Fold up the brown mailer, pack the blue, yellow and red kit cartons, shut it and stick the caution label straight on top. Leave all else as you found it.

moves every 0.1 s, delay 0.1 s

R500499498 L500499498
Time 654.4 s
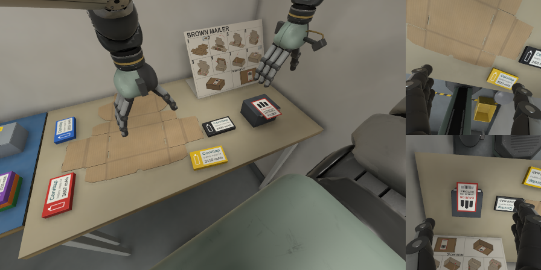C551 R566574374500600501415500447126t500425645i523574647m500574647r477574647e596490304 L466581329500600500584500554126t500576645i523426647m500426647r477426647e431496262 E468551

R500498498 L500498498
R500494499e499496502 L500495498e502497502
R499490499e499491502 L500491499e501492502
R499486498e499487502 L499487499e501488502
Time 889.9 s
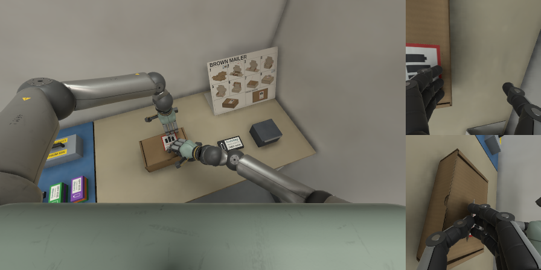C561 R472676329426555538463419545000t500493644i523500645m500507647r477500645e590629260 L459677367489597523465474590099t500559645i523442646m500443646r477443646e413574311 E500560

Rt500505498 L499504498502500497500
Ri500499500 L499504498503500498500
Rr500499500
Rt500506498 L499505499502500500500m500501500
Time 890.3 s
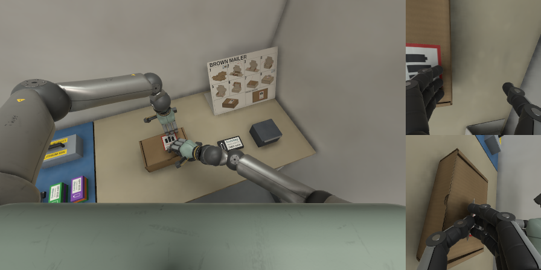C560 R472676329426555538463419545000t500494644i523500645m500507647r477500645e590629260 L459677367492597524464475590100t500559645i523443647m500441646r477442646e411574310 E500560

Rt500506497 Lm500501500
Rm500492497 Li500498500
Rm500492497
Rt500501499i500504501m500497498r500504501 Li500497500
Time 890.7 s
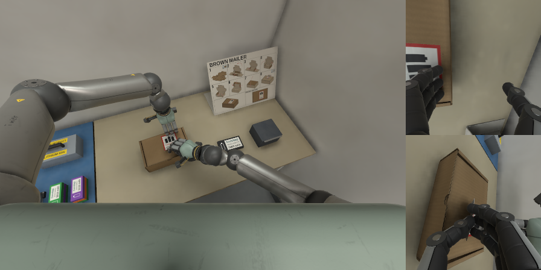C561 R472676329426555538463419545000t500494643i523499645m500507647r477500645e589629260 L458677367492597524464475590100t500559645i523443647m500442646r477442646e411574310 E500560

R500500499t500492501i500512502m500505499r500512502
Rt500487501i500514501m500508499r500517501
Rt500487501i500515501m500508499 Li500497501
R500499499t500491501m500508500r500510500
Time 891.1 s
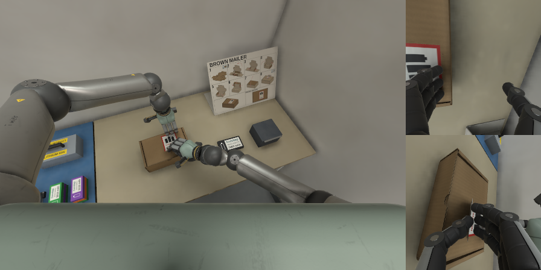C561 R472676329426555538463419545003t500489644i523508646m500510647r477509646e590629260 L459677367492597524464475590100t500559645i523442646m500442646r477442646e411574310 E500560

hold
hold
Rr500501500
R501500498
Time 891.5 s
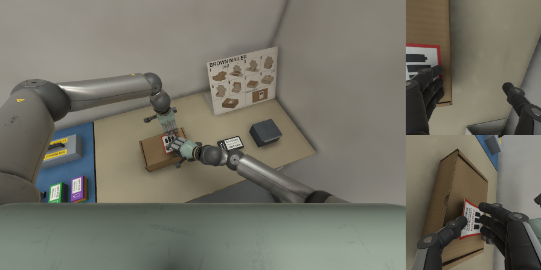C560 R472676328426555538463419545019t500481645i523518647m500518647r477518646e590629260 L459677367492597524464475590100t500559645i523443647m500442646r477442646e411574310 E500560

R502499495
R504498489
R508497482 Li500496500
R514495474
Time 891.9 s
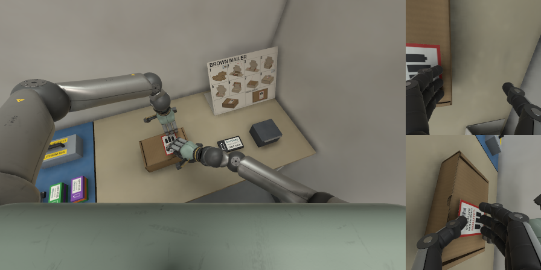C561 R473675326426555538463419545020t500481645i523518647m500518647r477518646e591629258 L459677367492597524464475590100t500559645i523442647m500442646r477442646e411574310 E500560

R519494467e526494481
R524492468
R528490472
R534488481
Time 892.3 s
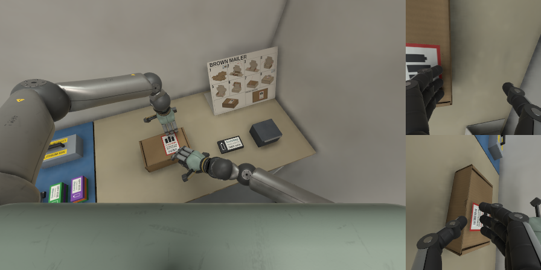C560 R482672312426555538463419545020t500481645i523518647m500518647r477518646e605625247 L458677367492597524464475590100t500559645i523442647m500442646r477442646e411574310 E500560

R541487490
R550486499
R550485504
R533490504
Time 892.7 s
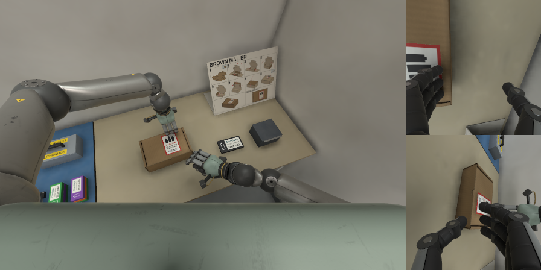C560 R499667309426555538463419545020t500481645i523518647m500518647r477518646e618616244 L458677367492597524464475590100t500559645i523442647m500442646r477442646e411574311 E500560

hold
hold
Li500495500
hold
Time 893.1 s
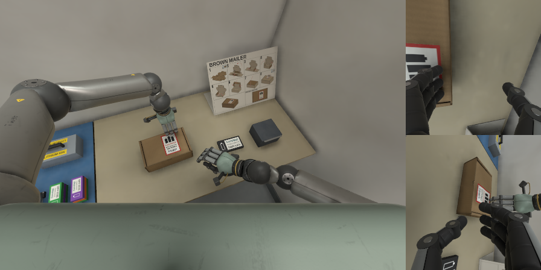C560 R507665310426555538463419545020t500481645i523518647m500518647r477518646e625610243 L458677367492597524464475590100t500559645i523442647m500442646r477442646e411574310 E500560

hold
hold
hold
hold
L502504493
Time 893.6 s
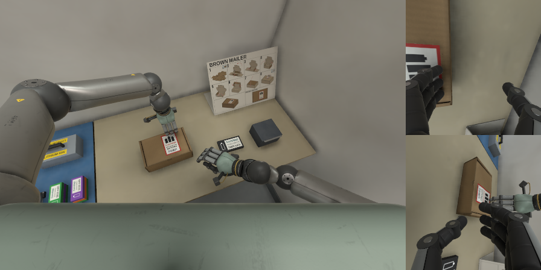C560 R507665310426555538463419545020t500481645i523518647m500518647r477518646e625610243 L458677367492597524464475590100t500559645i523442647m500442646r477442646e411574310 E500560

L506504483
L509504476
L509504473502499499500i500490499
L509504472i500489499
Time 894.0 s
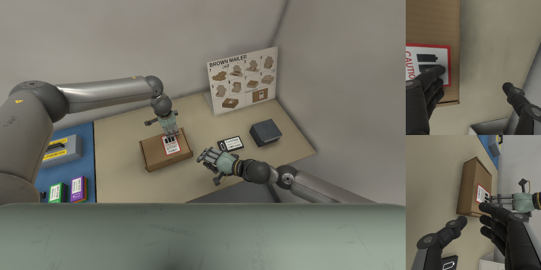C561 R507665310426555538463419545020t500481645i523518647m500518647r477518646e625610243 L461677362492597525464474590100t500559645i523446647m500442646r477442646e410575309 E500560

L508504473i500488498
L508504472i500486498
L509505472i500484497m500499500
L509504472i500484497
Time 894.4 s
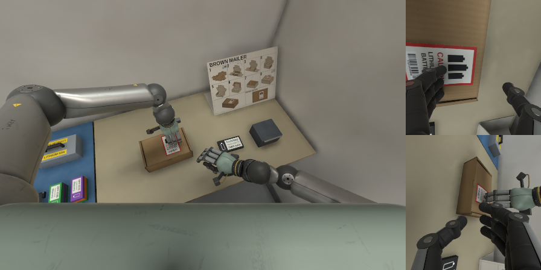C561 R507665310426555538463419545020t500481645i523518647m500518647r477518646e625610243 L465677350493597525464474589099t500559645i523445647m500443646r477442646e408577308 E500560

L509503473
L500503476501500500500i500490498
L485503483
L478503495501500501500i500497500
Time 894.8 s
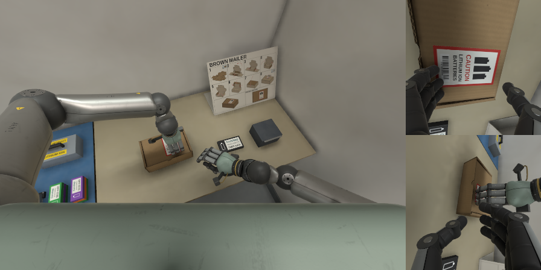C561 R507665310426555538463419545020t500481645i523518647m500518647r477518646e624610243 L466678340493597525464474589099t500559645i523435645m500442646r477442646e404579305 E500560

L482503509i500501501
L486503520i500505501
L488503525i500510503m500504501
L489503527i500513503m500505501
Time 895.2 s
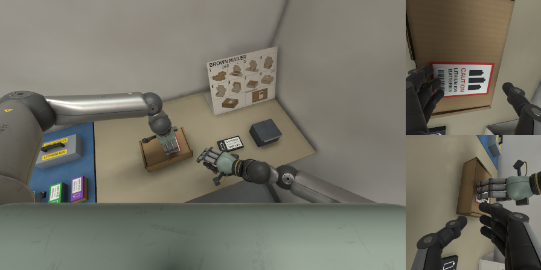C560 R507665310426555538463419545020t500481645i523518647m500518647r477518646e625611244 L460678344492597524463475590103t500559645i523428644m500438646r477442646e403578305 E500560

L489504527i500516504m500506502
R499500500 L489503526i500518504m500506502
L489503527i500520504m500510502
L489504527i500518503m500510502
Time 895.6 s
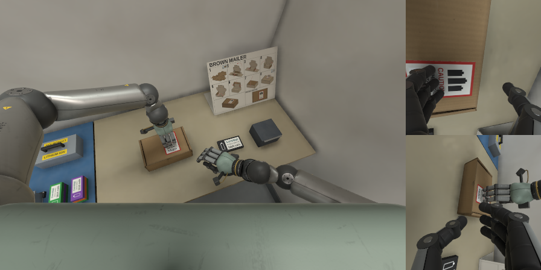C560 R507665310426555538463419545020t500481645i523518647m500518647r477518646e624611244 L456678356492597523464476590104t500559645i523436645m500438646r477442646e404576307 E500560

L489504527i500516503m500509502
L493504521503500502500i500515503m500508502
L499504513502500505500
L505504500502500506500
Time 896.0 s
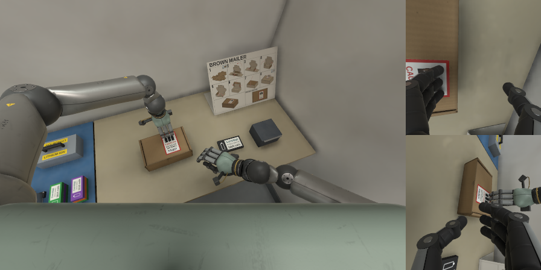C560 R507665310426555538463419545020t500481645i523518647m500518647r477518646e624611244 L453678364492597522464476590101t500560645i523446647m500441646r477442646e407575309 E500560

L508503487i500497500m500509502
L510504478i500491499
L509504474i500490498m500501500
L509503472m500496499r500493500
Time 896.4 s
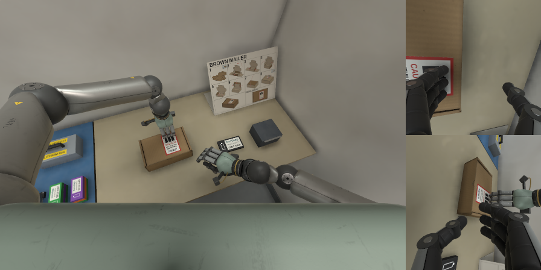C561 R507665310426555538463419545020t500481645i523518647m500518647r477518646e625611243 L456677360487597522465474590091t500559645i523449648m500451648r477447647e409576309 E500560

L508503472i500494499m500493499r500492500
L508503473m500493499r500491500
L508503473i500499500m500494499r500490500
L508504473m500494499r500489499
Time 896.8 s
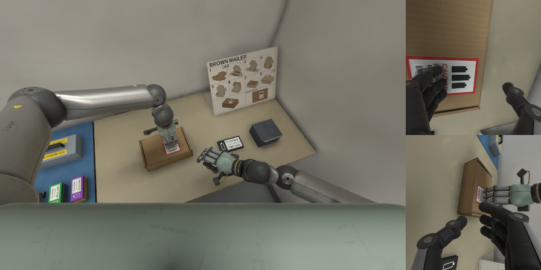C561 R507665310426555538463419545020t500481645i523518647m500518647r477518646e625610243 L460678350487596523464474590095t500559645i523442647m500447647r477447647e408578307 E500560

L509504473m500497500r500489499
L506503478r500488499
L503503488r500487498
Lr500488498
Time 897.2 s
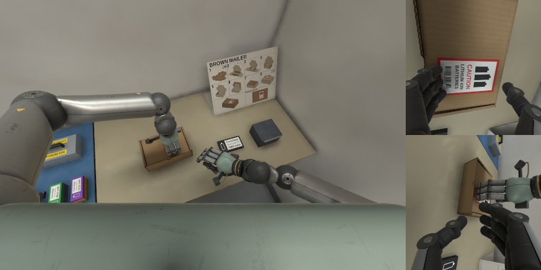C561 R507665310426555538463419545020t500481645i523518647m500518647r477518646e625611243 L464678340488596523464474590100t500559645i523442647m500442647r477445647e408580307 E500560

hold
Lr500490498
L500495497e502493504
L499481496r500489498e502477510
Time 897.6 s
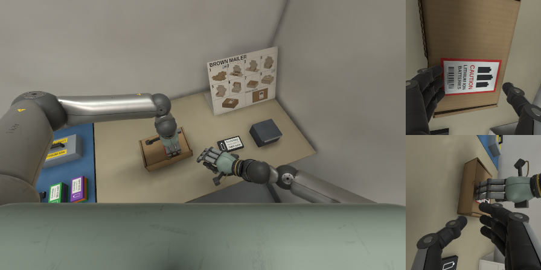C561 R507665310426555538463419545020t500481645i523518647m500518647r477518646e625610243 L464678340487596523464474590100t500559645i523442647m500442647r477443647e408580307 E500560

L492467496r500499500e494463510
L479461492r500506501e484452505
L469465486499500500500r500508501e477451497
L465475482498500500500e471466488
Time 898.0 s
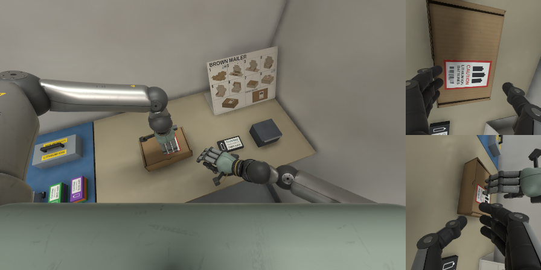C561 R507665310426555538463419545020t500481645i523518647m500518647r477518646e624610243 L459666337487596524465473590100t500559645i523442647m500442647r477436646e404565309 E500560

L464483477e468483480
L465488470499500501500e467491477
L465492463e466496472
L465495457501500500500e462497465
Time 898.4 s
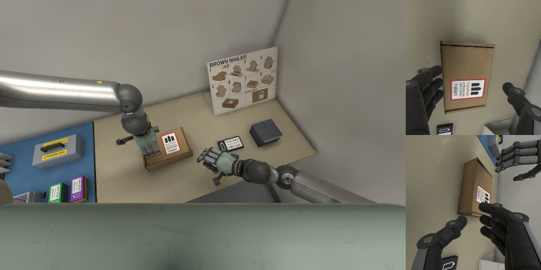C561 R507665310426555538463419545020t500481645i523518647m500518647r477518646e625610243 L444658327487597522465474590100t500559645i523442647m500442647r477442646e390555301 E500560

L472497464502500500500e468500468
L487498482e486501485
hold
hold
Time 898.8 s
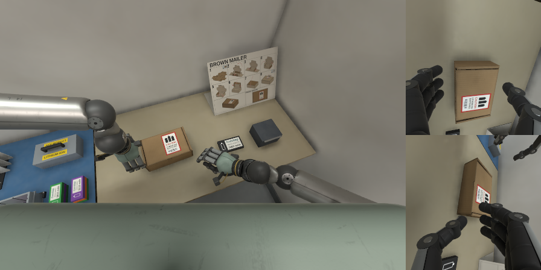C560 R507665310426555538463419545020t500481645i523518647m500518647r477518646e625611244 L434656314487596524465473590100t500559645i523442647m500442647r477442646e379554290 E500560

hold
hold
hold
L499500498
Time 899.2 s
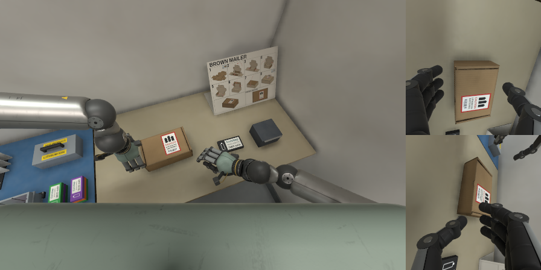C561 R507665310426555538463419545020t500481645i523518647m500518647r477518646e625610243 L434656314487596524465473590100t500559645i523442647m500442647r477442646e378554289 E500560

hold
hold
L500499499
hold
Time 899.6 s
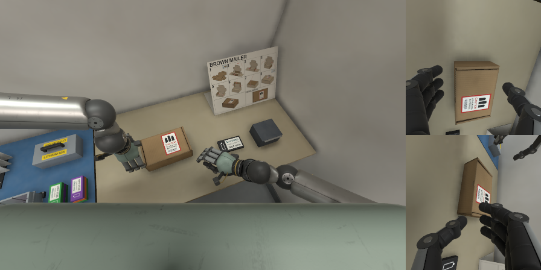C561 R507665310426555538463419545020t500481645i523518647m500518647r477518646e625610243 L433656314487596524465473590100t500559645i523442647m500442647r477442646e378554290 E500560

hold
hold
hold
hold
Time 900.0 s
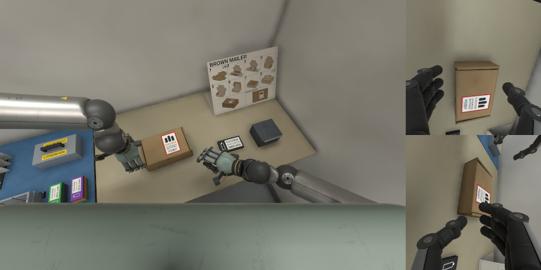C561 R507665310426555538463419545020t500481645i523518647m500518647r477518646e625610243 L433656314487596524465473590100t500559645i523442647m500442647r477442646e378554290 E500560

hold
hold
hold
hold
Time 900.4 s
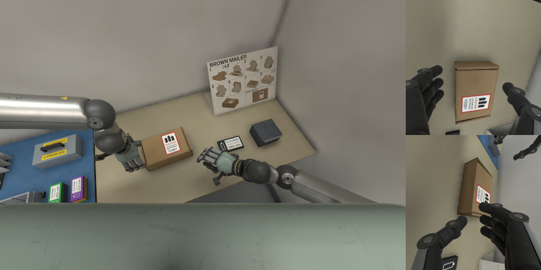C561 R507665310426555538463419545020t500481645i523518647m500518647r477518646e625610243 L433656314487596524465473590100t500559645i523442647m500442647r477442646e378554289 E500560

done
